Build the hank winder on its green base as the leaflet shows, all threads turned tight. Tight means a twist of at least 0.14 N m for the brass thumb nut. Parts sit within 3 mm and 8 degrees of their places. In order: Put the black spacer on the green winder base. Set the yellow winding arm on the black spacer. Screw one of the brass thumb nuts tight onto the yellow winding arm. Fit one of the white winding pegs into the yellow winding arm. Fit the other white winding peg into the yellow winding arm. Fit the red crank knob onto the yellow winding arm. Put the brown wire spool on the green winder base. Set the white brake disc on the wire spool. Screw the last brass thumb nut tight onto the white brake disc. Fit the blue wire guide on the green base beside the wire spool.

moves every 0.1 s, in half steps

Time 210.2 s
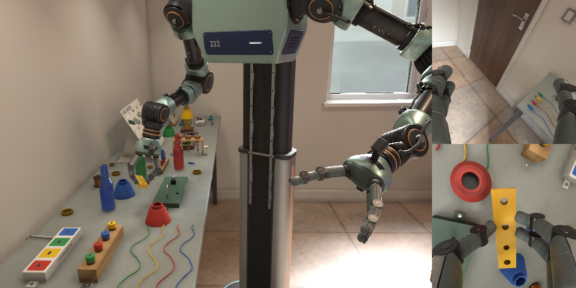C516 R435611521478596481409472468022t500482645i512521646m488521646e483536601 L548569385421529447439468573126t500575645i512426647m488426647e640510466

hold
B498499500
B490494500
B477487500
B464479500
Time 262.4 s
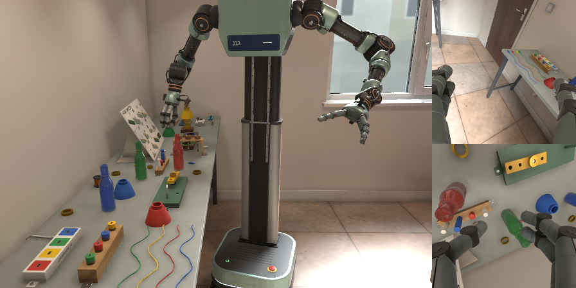C516 R448585615481596478472473408044t500469645i512530647m488530647e455533709 L604569521436529429423468556126t500575645i512426647m488426647e673510626

B448485525
B452487522
B460489518
B467491515
B476493511
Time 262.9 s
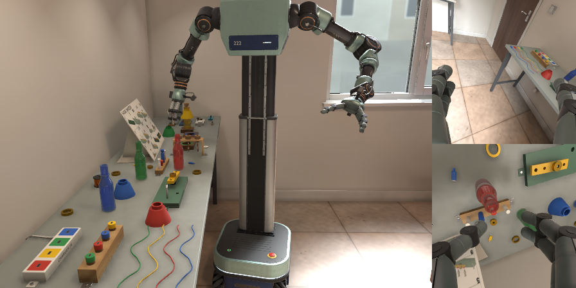C516 R453585635483596476481473406044t500469645i512530647m488530647e453533727 L617569555443529423419468549126t500575645i512426647m488426647e677510661

B485496507
hold
hold
hold
hold
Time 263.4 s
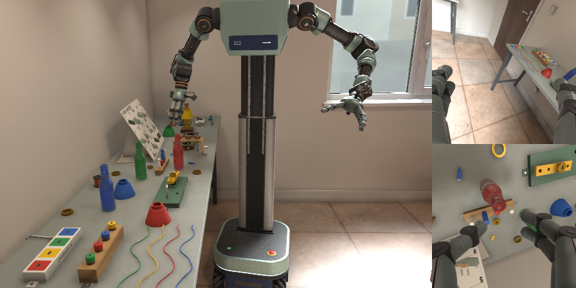C516 R454585637483596476482473405044t500469645i512530647m488530647e452533729 L618569559444529423418468548126t500575645i512426647m488426647e677510667

hold
hold
hold
hold
hold
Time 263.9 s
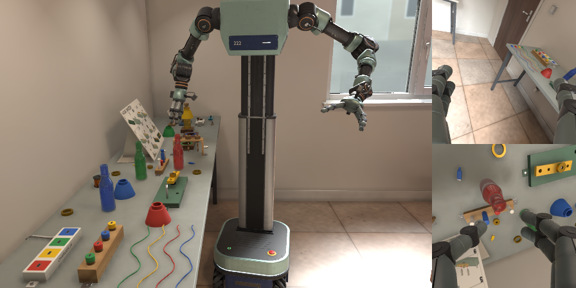C516 R454585637483596476482473405044t500469645i512530647m488530647e452533729 L618569559443529423418468548126t500575645i512426647m488426647e677510667

hold
R492502512502492502500
R483506529502482504500
R474516547504468508500
R466528555506456512500
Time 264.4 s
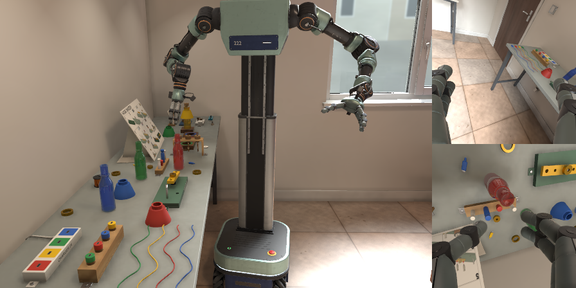C516 R451587642483596476496475403044t500469645i512530647m488530647e441521733 L618569559443529423418468548126t500575645i512426647m488426647e677510667

R466542555509446514500
R470552549511440514500
R474556541511438516500
R473562535511436518500
R475566531509436516500
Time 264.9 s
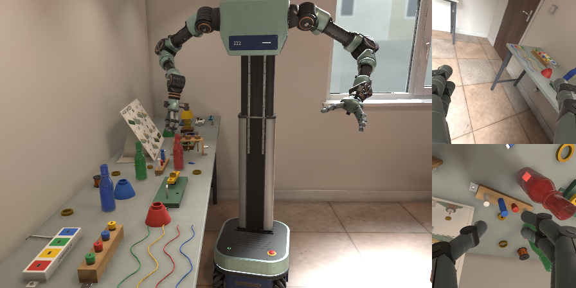C516 R442602654483595475550487415044t500469645i512530647m488530647e434509737 L618569559443529423418468548126t500575645i512426647m488426647e677510667

R475570527509438514500
R477572523509442514500
R481568515506450512500
R486554507504464510500
R492536500502478506500
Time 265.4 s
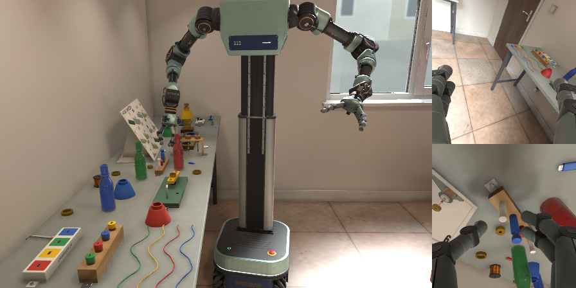C516 R437618659485595474584498445044t500469645i512530647m488530647e447520740 L618569559444529423418468548126t500575645i512426647m488426647e677510667

R496516500500490504500
hold
R500498502500500500500
R500498500
hold
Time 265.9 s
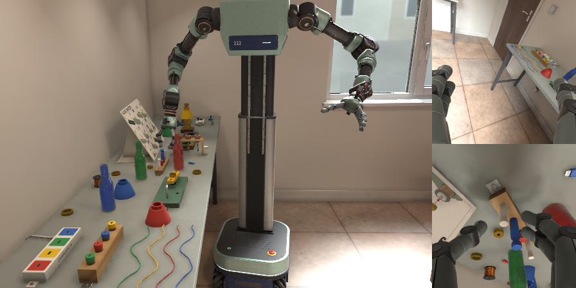C516 R436622659485595473587500451044t500469645i512530647m488530647e449521740 L618569559443529423418468548126t500575645i512426647m488426647e677510667

R498502500t500504500i500495500m500496500
R498516498t500505500i500494500m500495500
R496530494t500505500m500495500
R494540492t500505500i500494500m500495500
R492542490t500505500i500494500m500495500
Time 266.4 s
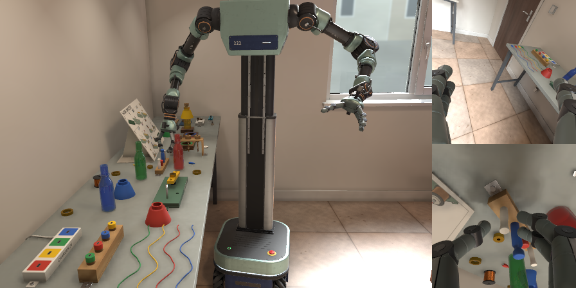C516 R435628658485595473587500451033t500475645i512524647m488525646e453527738 L618569559444529423418468548126t500575645i512426647m488426647e677510667

R494534492t500505500i500494500m500495500
R498522494t500505500i500494500m500495500
R498510498t500505500i500494500m500495500
Rt500505500i500494500m500495500
Rt500505500i500494500m500495500
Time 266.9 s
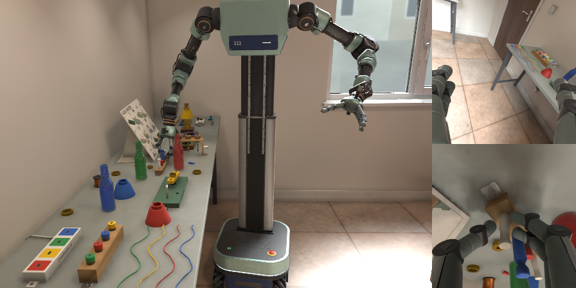C516 R434633656485595473587500451018t500481645i512516647m488518647e457531735 L618569559443529423418468548126t500575645i512426647m488426647e677510667

Rt500505500i500494500m500495500
Rt500505500i500494500m500495500
Rt500505500i500494499m500495500
Rt500500499i500499499m500495500
Rt500499500m500495500
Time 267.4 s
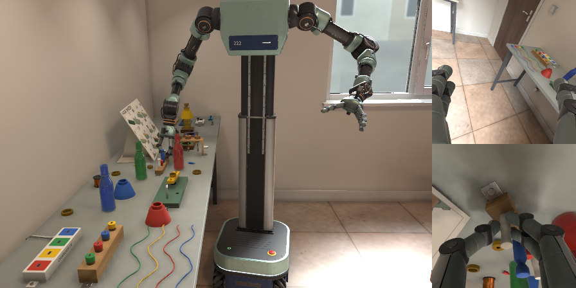C516 R434633656485595473587500451006t500487646i512510647m488511647e457531735 L618569559443529423418468548126t500575645i512426647m488426647e677510667

Rt500502499i500498499m500499499
Rt500506498i500495499m500499499
Rt500509497i500494498m500498498
Rm500496498
Ri500494498
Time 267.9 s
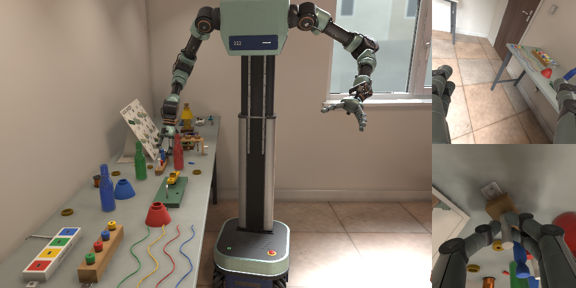C516 R434633656485595473587500451004t500488645i512509647m488510646e457531735 L618569559443529423418468548126t500575645i512426647m488426647e677510667

Rt500506498
hold
hold
R500482500i500493497m500495498
R500460500t500507497
R496432498502496500500
